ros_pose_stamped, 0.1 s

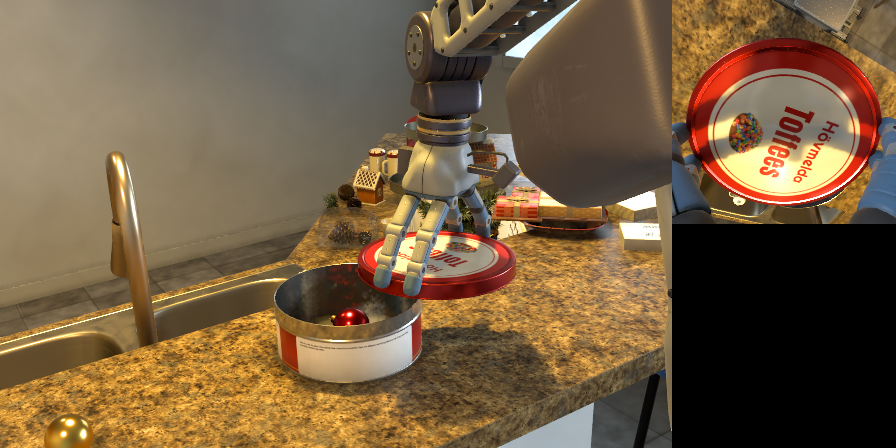R 687 -90 121, 3 6 -100, -44 90 4, 126, tips 19 -96 131, 18 97 132, -18 96 133, -18 -96 133. Camera 29 419 477, 82 -47 -34, -51 -86 -5
pose: {position: {x: 0.6872, y: -0.0905, z: 0.1212}, orientation: {x: -0.226, y: 0.974, z: 0.025, w: 0.020}}
gripper: {position: 0.1261}
thumb: {thumb_x: 0.0187, thumb_y: -0.0957, thumb_z: 0.1309}
index: {index_x: 0.0184, index_y: 0.0968, index_z: 0.1323}
middle: {middle_x: -0.0184, middle_y: 0.0961, middle_z: 0.1330}
ring: {ring_x: -0.0184, ring_y: -0.0959, ring_z: 0.1330}

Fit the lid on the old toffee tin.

pose: {position: {x: 0.7232, y: -0.0584, z: 0.1162}, orientation: {x: -0.222, y: 0.974, z: 0.033, w: 0.026}}
thumb: {thumb_x: 0.0167, thumb_y: -0.0717, thumb_z: 0.1429}
index: {index_x: 0.0194, index_y: 0.0588, index_z: 0.1493}
middle: {middle_x: -0.0174, middle_y: 0.0601, middle_z: 0.1489}
ring: {ring_x: -0.0174, ring_y: -0.0598, ring_z: 0.1491}
